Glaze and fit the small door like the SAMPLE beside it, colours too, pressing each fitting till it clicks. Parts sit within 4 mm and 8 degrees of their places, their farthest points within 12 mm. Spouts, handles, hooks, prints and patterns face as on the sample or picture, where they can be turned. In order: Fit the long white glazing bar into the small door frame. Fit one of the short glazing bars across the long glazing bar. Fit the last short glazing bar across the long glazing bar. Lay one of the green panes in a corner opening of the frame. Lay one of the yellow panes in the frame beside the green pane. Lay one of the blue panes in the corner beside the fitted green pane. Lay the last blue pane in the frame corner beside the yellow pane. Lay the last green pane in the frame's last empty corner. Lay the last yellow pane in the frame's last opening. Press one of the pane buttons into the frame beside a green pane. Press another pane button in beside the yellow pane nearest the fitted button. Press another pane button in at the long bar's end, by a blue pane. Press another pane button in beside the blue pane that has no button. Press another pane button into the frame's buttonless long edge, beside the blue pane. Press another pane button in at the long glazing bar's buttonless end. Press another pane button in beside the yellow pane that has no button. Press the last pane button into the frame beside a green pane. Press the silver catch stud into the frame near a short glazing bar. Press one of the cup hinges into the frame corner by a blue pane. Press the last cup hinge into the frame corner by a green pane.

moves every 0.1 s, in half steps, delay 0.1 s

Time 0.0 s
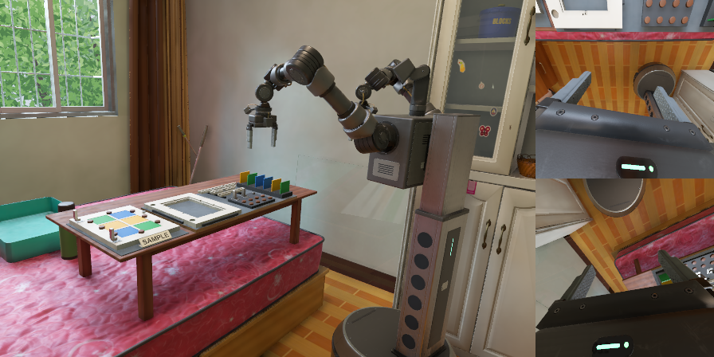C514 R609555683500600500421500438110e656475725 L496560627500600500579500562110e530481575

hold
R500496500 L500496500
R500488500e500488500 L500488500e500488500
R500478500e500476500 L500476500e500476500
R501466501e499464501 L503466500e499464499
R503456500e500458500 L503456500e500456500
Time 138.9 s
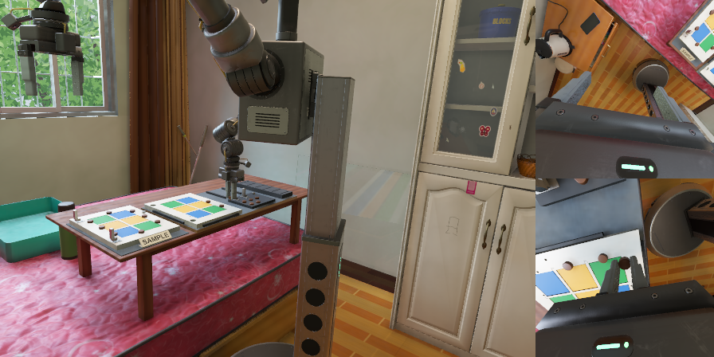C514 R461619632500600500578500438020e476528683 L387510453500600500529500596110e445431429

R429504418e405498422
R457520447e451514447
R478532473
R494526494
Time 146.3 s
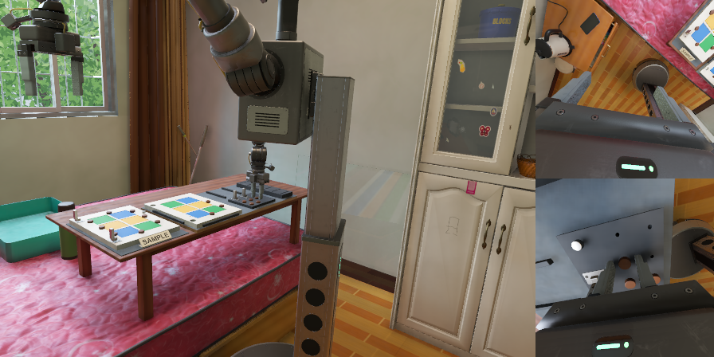C514 R493633687500600499578499438036e527514703 L387510453500600500529500596110e445431429

R500498500501500501464
hold
R500500500
hold
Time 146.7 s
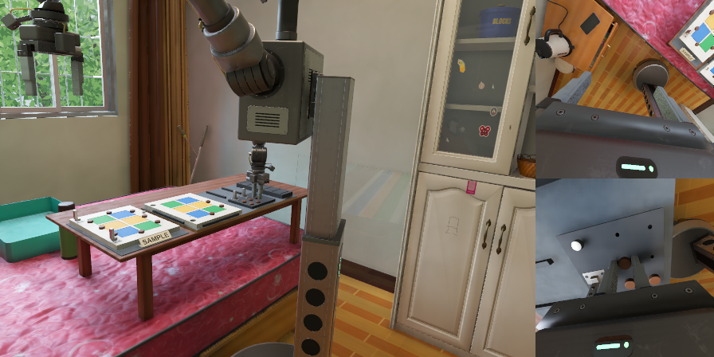C514 R493633687500600500578500438020e528514703 L387510453500600500529500596110e445431429

hold
hold
R500478500
R500452500
R500420500
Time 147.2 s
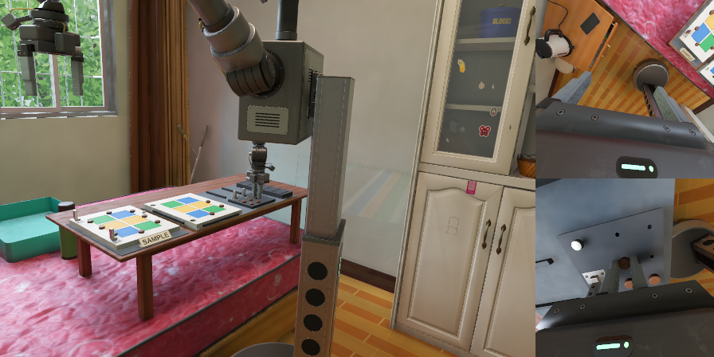C514 R493630687499600500578500438020e530511704 L387510453500600500529500596110e445431429

R501406499
R501412499
R501434499
R500464500
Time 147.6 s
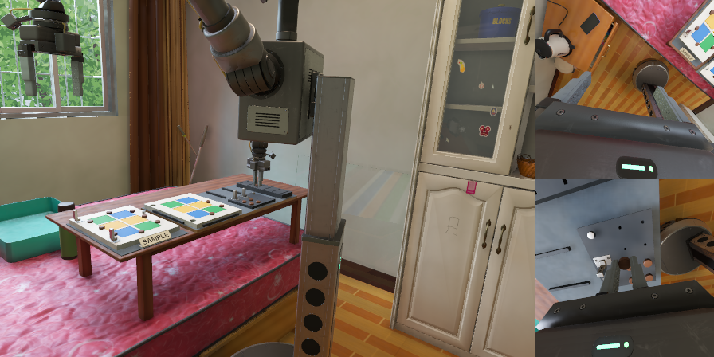C514 R493614686499600500578501438020e537503705 L387510452500600500529500596110e445431429

hold
hold
hold
hold
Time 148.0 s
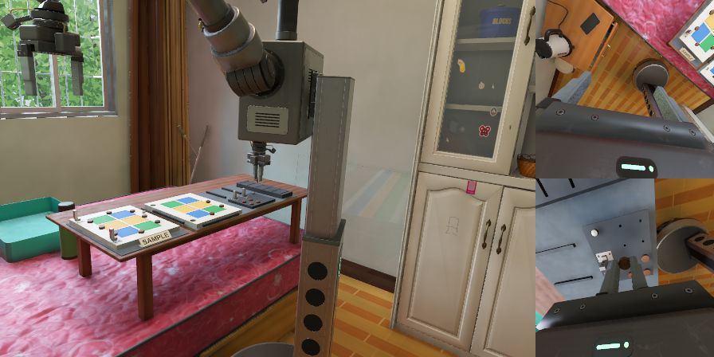C514 R493611687500600500578500438020e538502705 L387510453500600500529500596110e445431429

B500500505
B500500519
L501500499 B500500537
L501500496 B500500553
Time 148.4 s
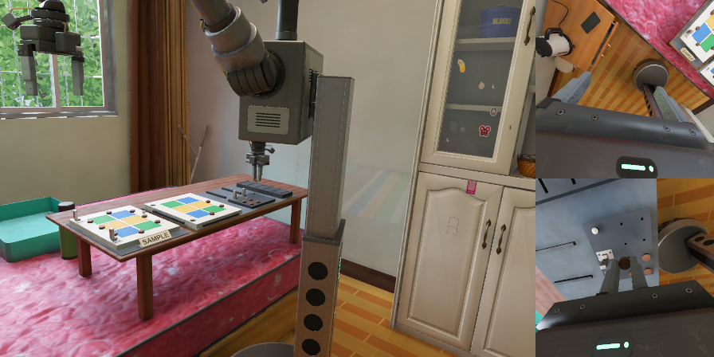C514 R488611686499600500580500441020e529502705 L391510448500600500525500597110e451431425

R497498497 L501502493 B500500560
R497498497 B500500560
B500500551
B500500534
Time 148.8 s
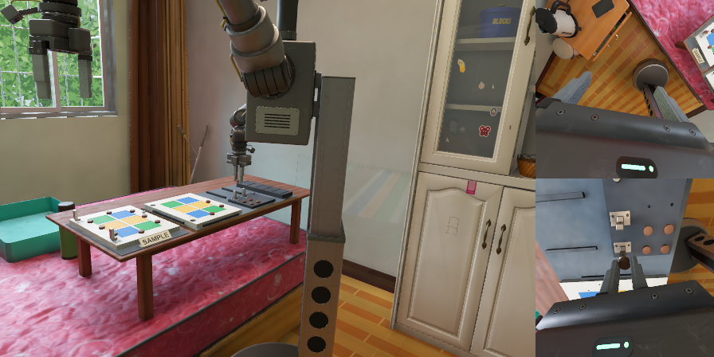C514 R464611677500600500589500455020e502502704 L409511426500600500509500600110e472431414

R503502503 B500500515
R504502504 L499498507
L497498506
hold
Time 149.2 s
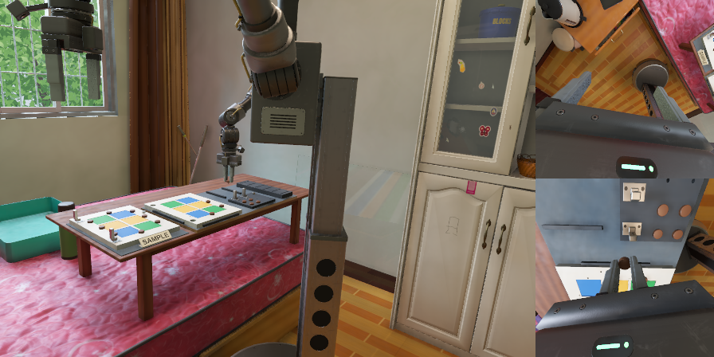C514 R459611675500600500591500459020e498502703 L414510422500600500504500600110e476431413

hold
hold
hold
hold
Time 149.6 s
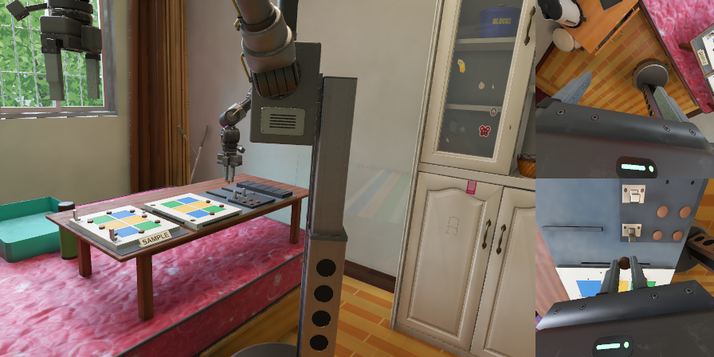C514 R459611675500600500591500459020e498502703 L414510422500600500504500600110e475431413

hold
R479504499500504500500
R452508495500508500500
R414516492500514500500
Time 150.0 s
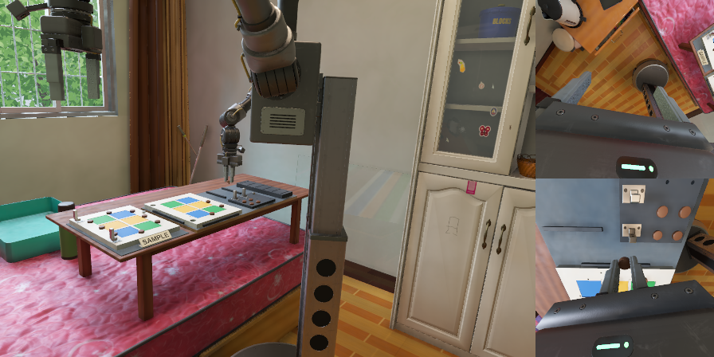C514 R457611675500600500590500457020e495504703 L414510422500600500504500600110e475431413

R388522489500520500500
R374524489500524500500
R374524489500524500500
R392526490500520500500
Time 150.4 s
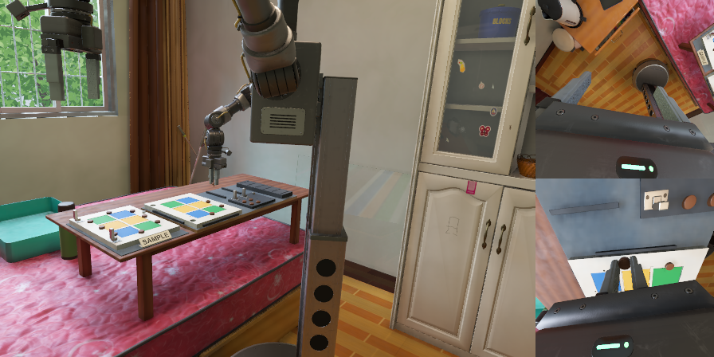C514 R435616673500600499584500445020e477511696 L414510422500600500504500600110e475431413

R416528491501514499500e423526459
R452534495501508501500e453522471
R477540498501504501500e473520479
R496530501
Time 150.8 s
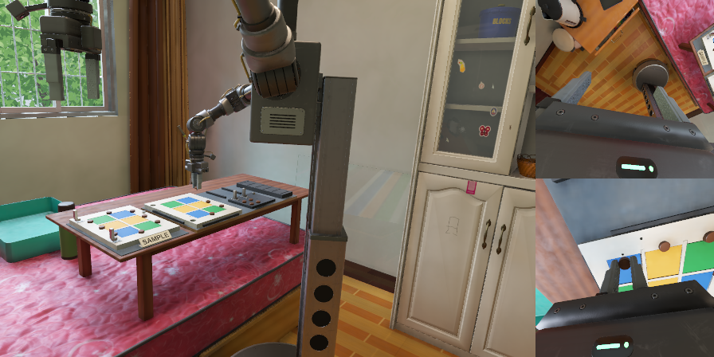C514 R421622671500600500579500438020e466516690 L413510422500600500504500600110e475431413

R499512501
hold
hold
hold
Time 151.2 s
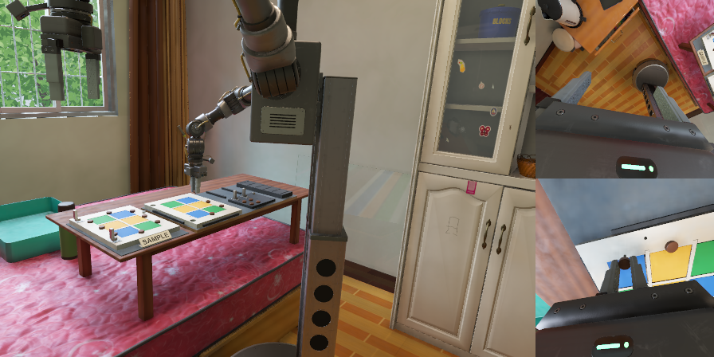C514 R420625671500600500578500438020e465517689 L414510422500600500504500600110e475431413

hold
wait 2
R500510500
R500520500
R499524499
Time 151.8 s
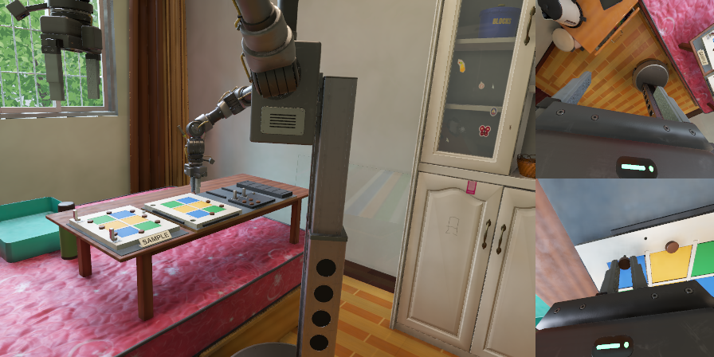C514 R420626671500600500578500438020e465518689 L414510422500600500504500600110e475431413

R499522499
R499518501
R500514500
R500508500
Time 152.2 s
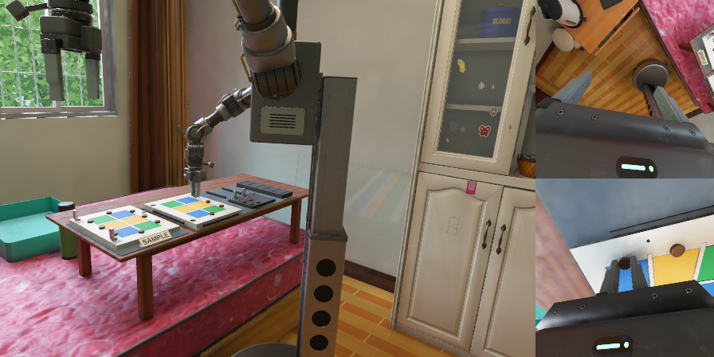C514 R420630671500600500578500438020e464520687 L414510422500600500504500600110e475430413

hold
hold
hold
R500506500
R500512500
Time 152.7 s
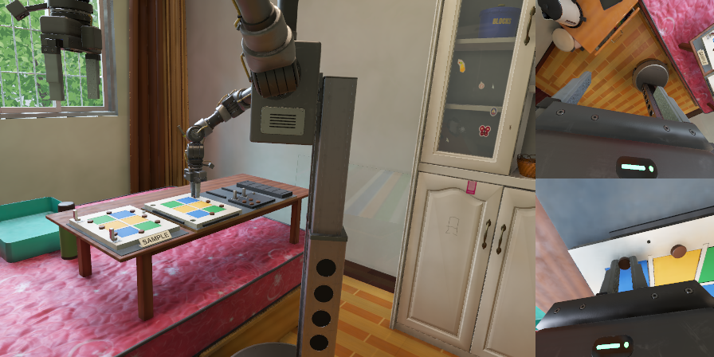C514 R420631671500600500578500438020e464521687 L414510422500600500504500600110e475431413

R500516500
R501516501
R501516501
hold
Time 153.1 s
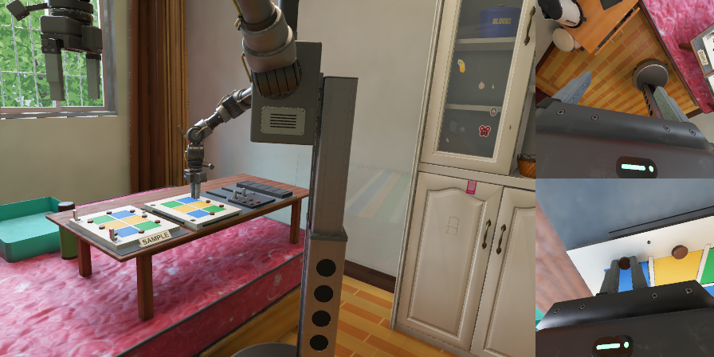C514 R420632671500600500578500438020e463522687 L414510421500600500504500600110e475430413

hold
R501508501499500499512
R501502501
hold
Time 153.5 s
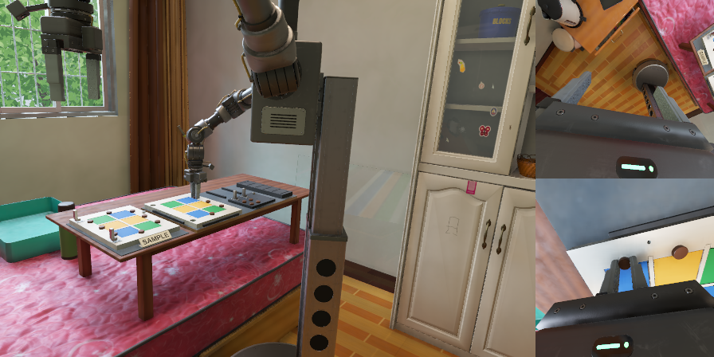C514 R420632671500600500578500438020e464522687 L414510422500600500504500600110e475431413

hold
R501498499
hold
hold
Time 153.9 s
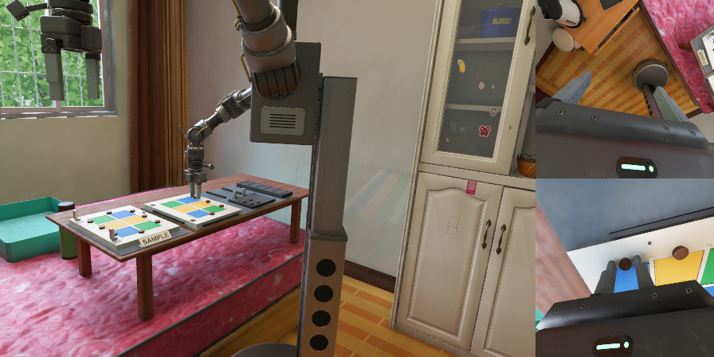C514 R420632672500600500578500438032e464522687 L414510422500600500504500600110e475431413

hold
hold
R500480500
R501458499
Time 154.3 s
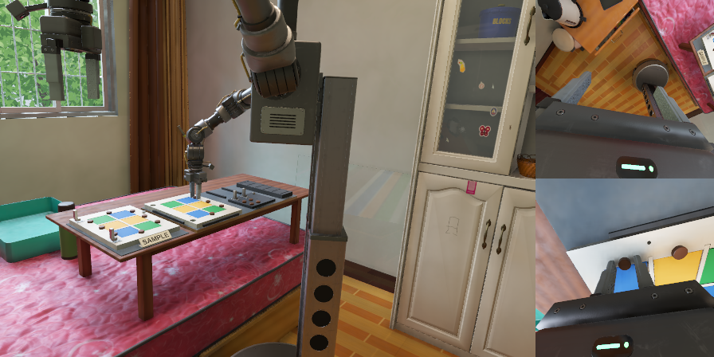C514 R420632671500600500578500438032e464521687 L414510422500600500504500600110e475431413

R508438500
R523434500500500500504
R554450499
R589474500
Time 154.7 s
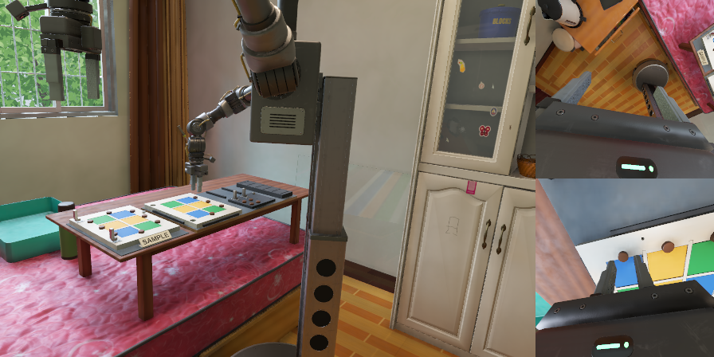C514 R423620671500600500578500438032e470514693 L414510422500600500504500600110e475430413

R620492499
R634498499500500500500
R640500496
R640500496
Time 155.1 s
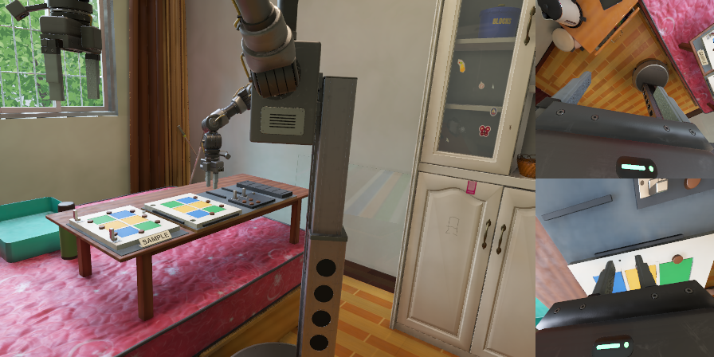C514 R447618671500600500578500438036e488510700 L414510422500600500504500600110e475431413

R639500498
R639500498
R639500498
R634502496
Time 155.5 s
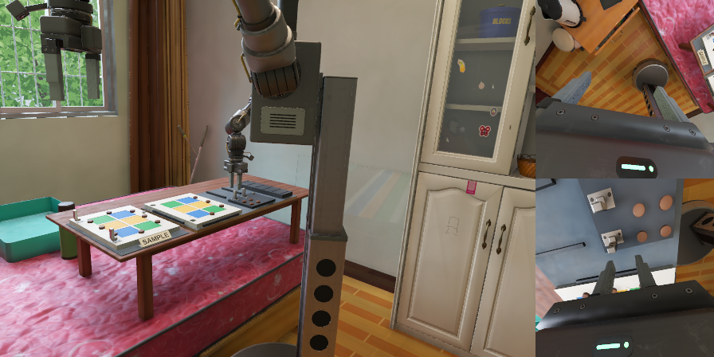C514 R474618670500600500578500438036e505502704 L414510422500600500504500600110e475431413

R612514500
R579530499
R544546501
R518552498
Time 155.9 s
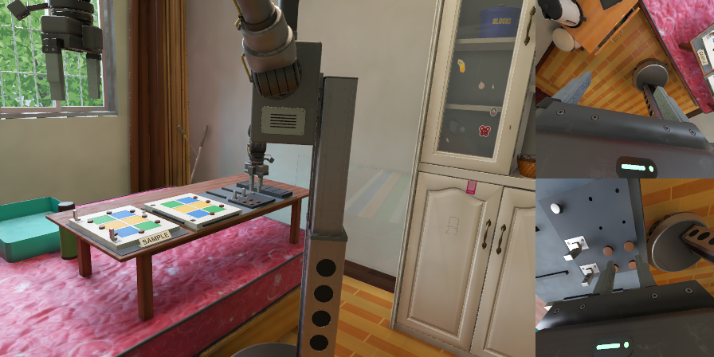C514 R494622670500600500578500438036e510501704 L414510422500600500504500600110e475431413

R503536500
hold
R500502500
R501500499
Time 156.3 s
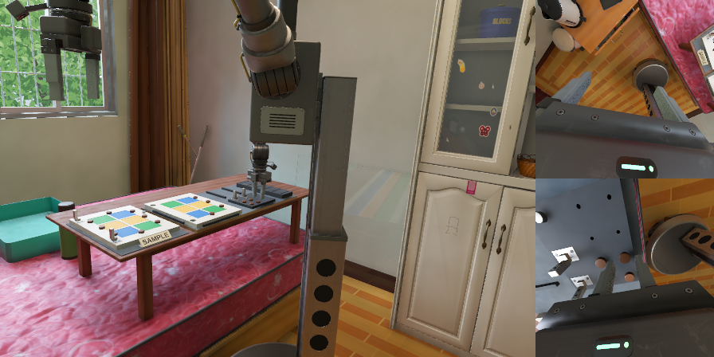C514 R495628670500600500578500438036e508504704 L413510422500600500504500600110e475430413

hold
R500506500
R499516501
R499524501
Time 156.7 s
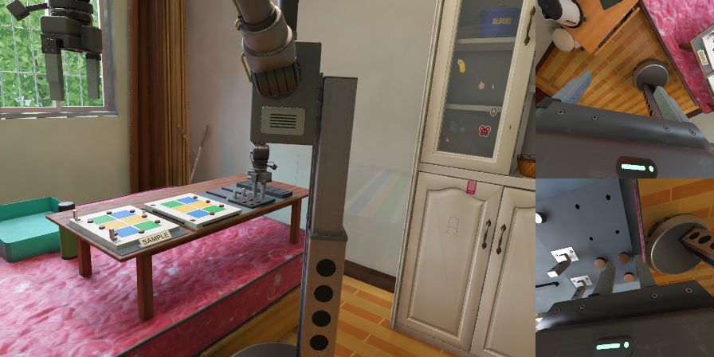C514 R495628670500600500578500438036e508506703 L414510422500600500504500600110e475431413

R499526501
R500522500
hold
hold
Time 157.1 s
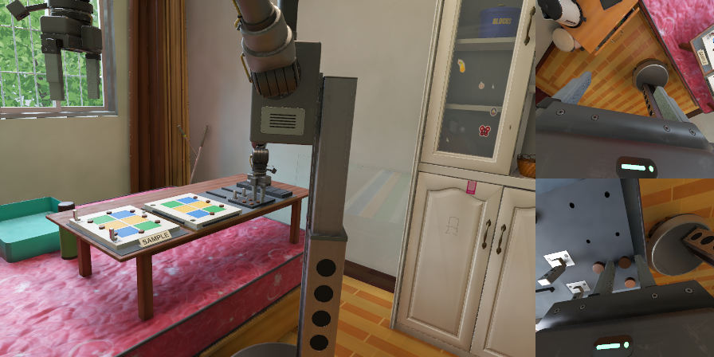C514 R495633670500600500578500438036e506509703 L414510422500600500504500600110e475431413

hold
R500500500500500500464
hold
hold
hold
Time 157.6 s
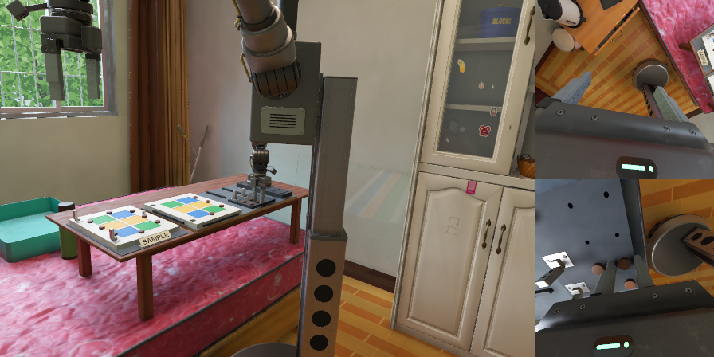C514 R495633670500600500578500438021e506509703 L414510422500600500504500600110e475431413

hold
hold
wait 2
R500480500
R499458499
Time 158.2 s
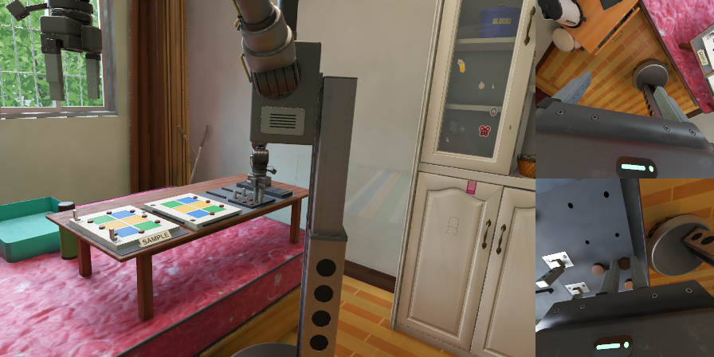C514 R495632670500600500578500438020e506508703 L414510422500600500504500600110e475431413

R494438494
R484434485
R461452462
R434474442
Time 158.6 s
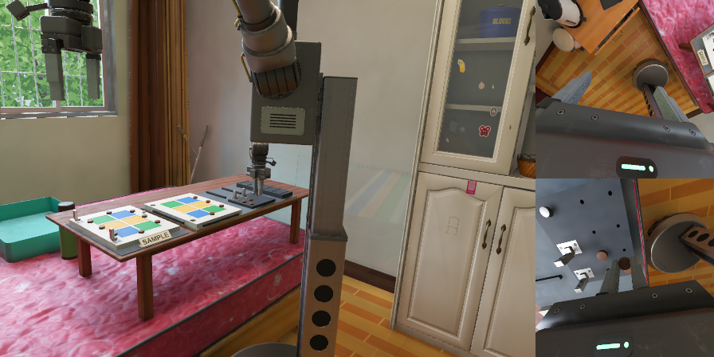C514 R492621667500600500578500438020e509501704 L414510422500600500504500600110e475430413

R412492424
R402498414
R397502408
R397500408e368570453
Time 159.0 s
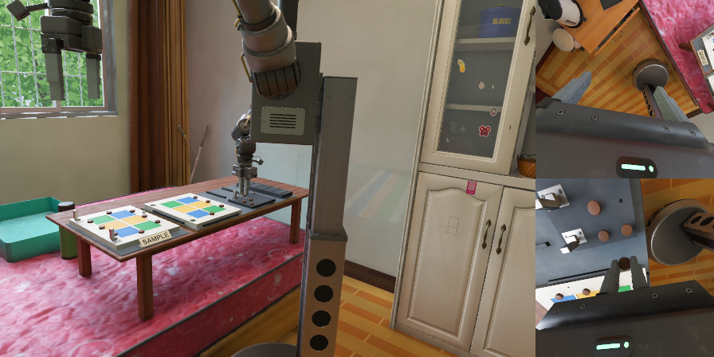C514 R473620651500600500578500438020e492515700 L414510422500600500504500600110e475430413

R398500407
R398500407
R399500408
R399500408
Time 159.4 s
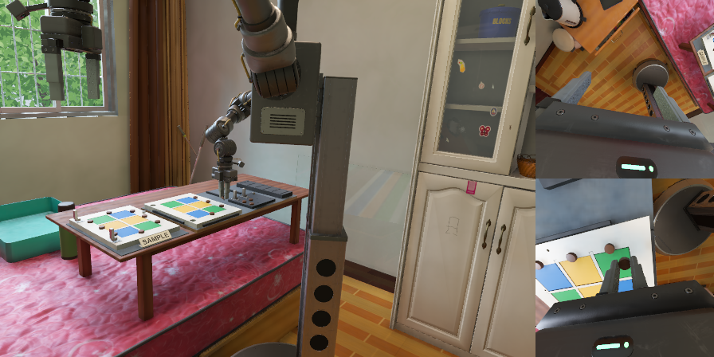C514 R453620632500600500579500438020e466525687 L414510422500600500504500600110e475431413

R398500407
R401500407e392506407
R411502417e405492414
R427506435e428490428
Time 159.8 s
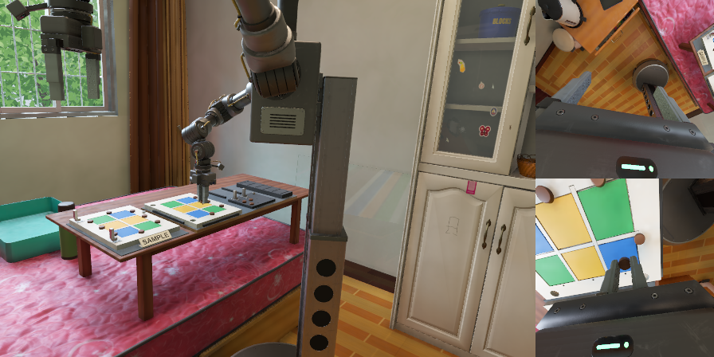C514 R434620615500600500578500438020e445527669 L414510422500600500504500600110e475430413

R454520458e462508453
R477530481
R494526494
hold
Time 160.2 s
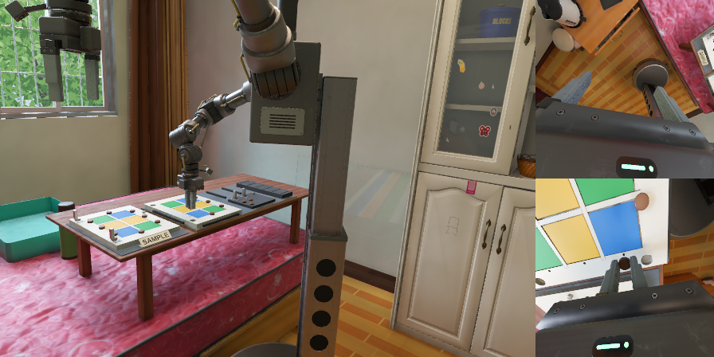C514 R427624609500600500578500438020e440530662 L414510422500600500504500600110e475431413

hold
hold
hold
hold
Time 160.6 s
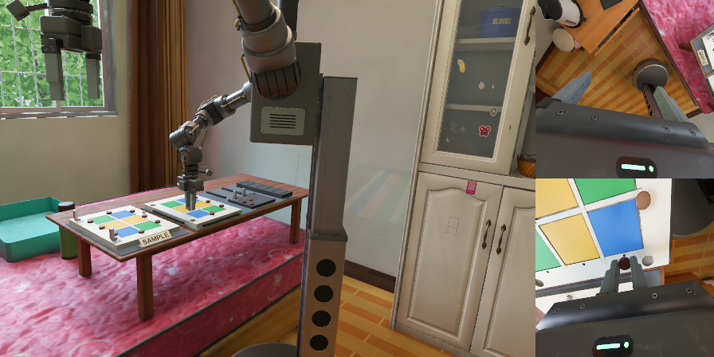C514 R427625609500600500578500438020e441530662 L414510422500600500504500600110e475431413

hold
hold
R500510503
R499520501
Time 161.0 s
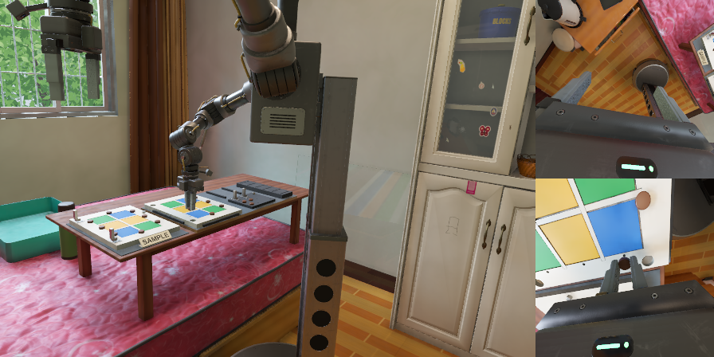C514 R427625609500600500578500438020e441530662 L414510422500600500504500600110e475431413

R499524501
R499520501
R501518501
R501516501
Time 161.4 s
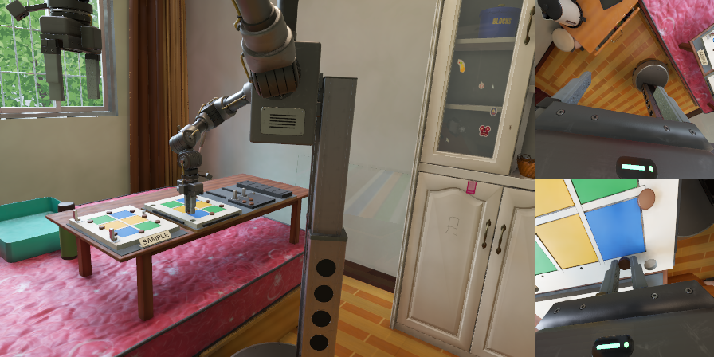C514 R427629609500600500578500438020e442533662 L414510422500600500504500600110e475431413

hold
hold
R500500500
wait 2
R500506500
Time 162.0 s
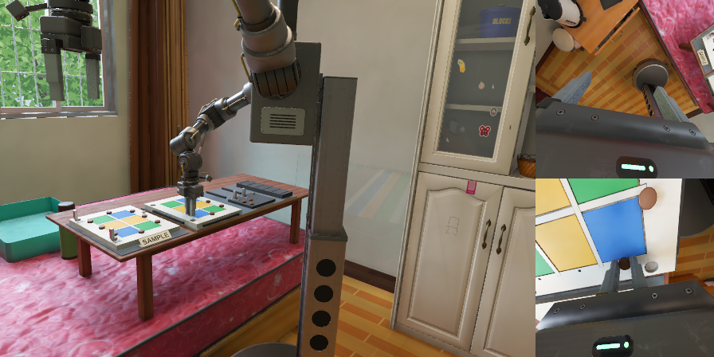C514 R427631609500600500578500438020e442533662 L414510422500600500504500600110e475431413

R500512500
R500516500
R500516500
hold
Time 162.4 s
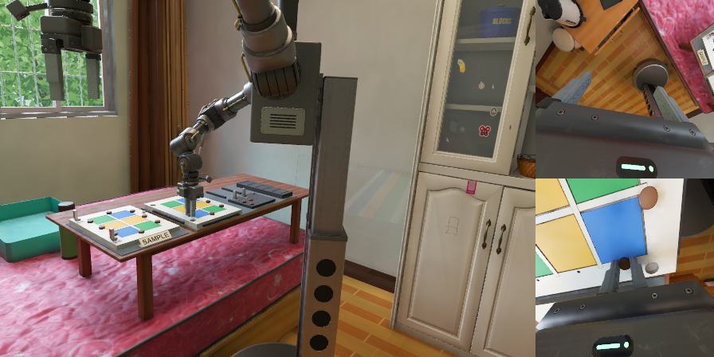C514 R427632609500600500578500438020e442534661 L414510422500600500504500600110e475431413

R501516501
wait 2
R501508501500500500512
R500502500
R500500500
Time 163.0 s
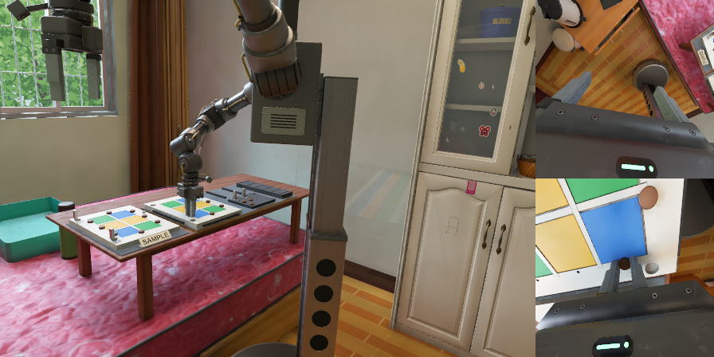C514 R427632609500600500579500438020e442534661 L414510422500600500504500600110e475431413

hold
hold
hold
hold
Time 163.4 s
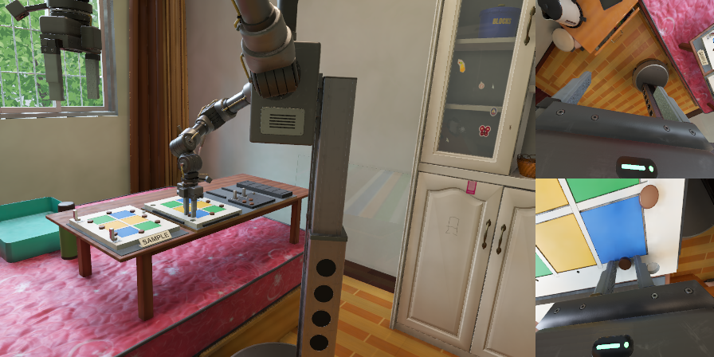C514 R427632609500600500578500438032e442534661 L414510422500600500504500600110e475431413

hold
hold
R501478501
R503458503
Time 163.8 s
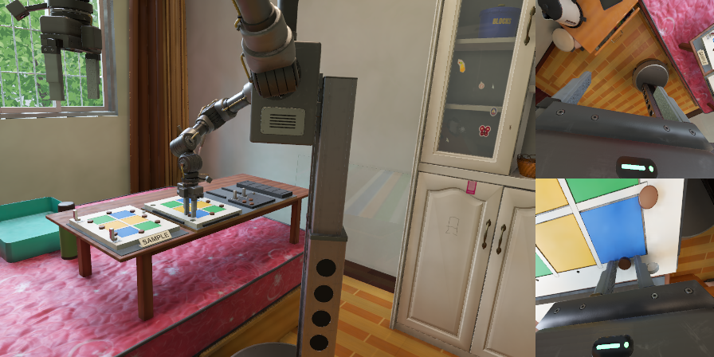C514 R427632609500600500578500438032e442534661 L414510422500600500504500600110e475431413

R514450517
R532462536500500500504
R559478568
R578492592e575474589
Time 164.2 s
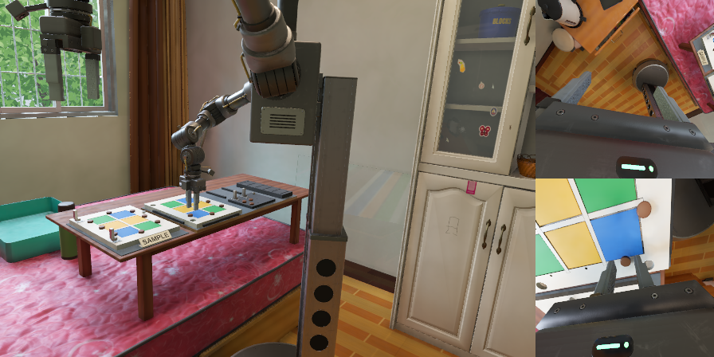C514 R431623614499600500578501438032e446529670 L414510422500600500504500600110e475431413

R594500607
R597500610
R599500613
R597500610
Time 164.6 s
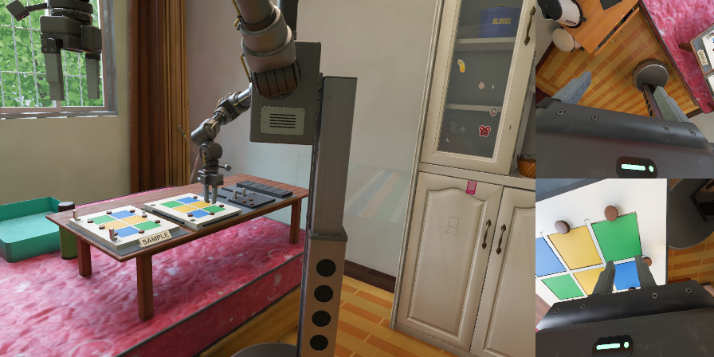C514 R449623635500600500578500438036e468523689 L414510422500600500504500600110e475431413

R595500609
R597500610
R597500610
R594500610
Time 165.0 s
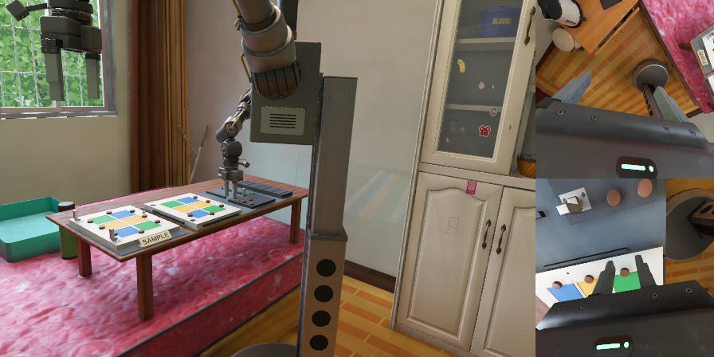C514 R468623656500600500578500438036e494512701 L414510422500600500504500600110e475431413

R585500599
R574506585
R548520554
R525532529
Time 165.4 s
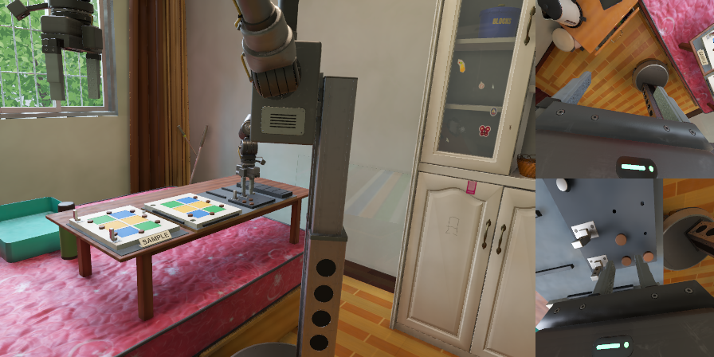C514 R485624675500600500578500438036e508502704 L414510422500600500504500600110e475431413

R507526510
hold
hold
hold
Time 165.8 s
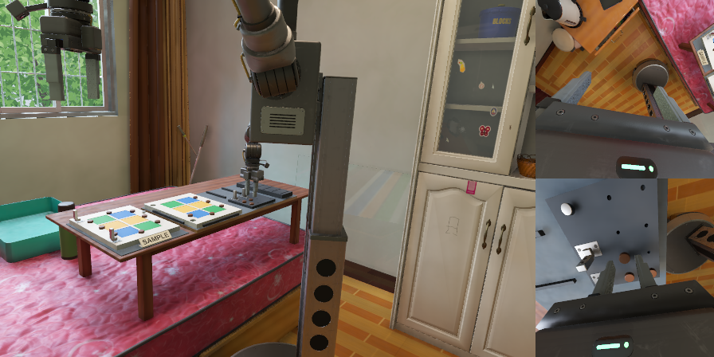C514 R486628678500600500578500438036e507504704 L413510422500600500504500600110e475430413

hold
hold
R499512499
R499524499
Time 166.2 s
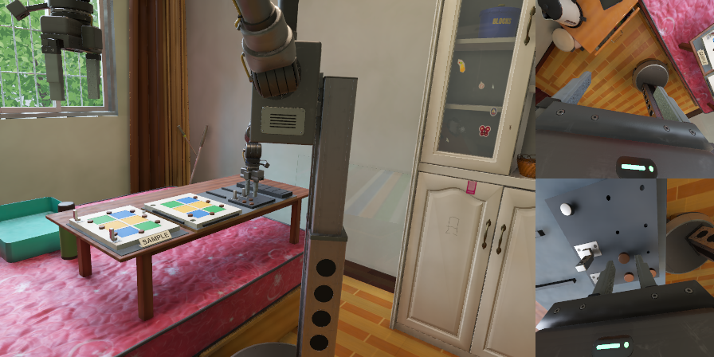C514 R486628677500600500578500438036e506504704 L414510422500600500504500600110e475430413

R500528500
R499524501
R500516500
hold
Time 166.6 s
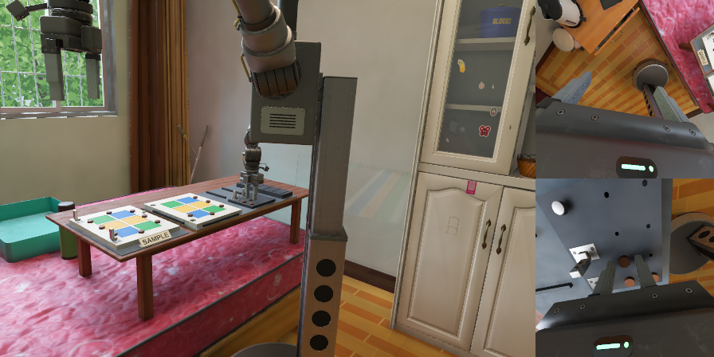C514 R486633677500600500578500438036e504508703 L414510422500600500504500600110e475431413

hold
R500500500500500500464
hold
hold
